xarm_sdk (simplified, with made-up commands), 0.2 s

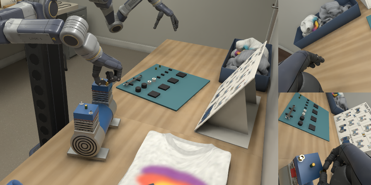R 436 -329 977, 0 1 -100, 51 86 0, 1, tips 19 35 106, 19 56 108, 7 45 69, -10 41 63, -22 40 57. L 374 447 975, 0 0 -100, -97 -26 0, 96, tips 15 12 123, 21 -106 124, 4 -106 125, -13 -107 122, -28 -104 102. Base. Camera 857 -1070 1425, -33 81 -49, 91 40 5
right.set_servo_cartesian([435.8, -328.9, 977.1, 179.9, -0.4, 149.7])
right.set_gripper_position(6)
right.move_thumb(18.8, 34.7, 106.0)
right.move_index(19.0, 56.1, 108.5)
right.move_middle(6.7, 44.8, 69.4)
right.move_ring(-9.7, 40.9, 62.8)
right.move_little(-21.8, 40.1, 56.8)
left.set_servo_cartesian([374.0, 447.0, 974.6, -179.9, 0.0, -75.0])
left.set_gripper_position(850)
left.move_thumb(15.1, 12.0, 123.1)
left.move_index(21.1, -105.7, 124.2)
left.move_middle(4.0, -106.2, 125.3)
left.move_ring(-12.5, -106.9, 121.5)
left.move_little(-28.1, -104.4, 102.2)
base.move(0.0, 0.0, 0.0)

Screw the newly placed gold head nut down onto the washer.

right.set_servo_cartesian([435.5, -328.9, 976.6, 179.9, -0.3, 149.7])
right.set_gripper_position(48)
right.move_thumb(19.3, 32.2, 105.5)
right.move_index(19.0, 60.7, 107.9)
right.move_middle(6.7, 44.8, 68.6)
right.move_ring(-9.8, 40.9, 63.0)
right.move_little(-21.5, 40.1, 56.8)
left.set_servo_cartesian([373.9, 447.0, 974.7, -179.9, -0.1, -75.0])
base.move(0.0, 0.2, 0.0)
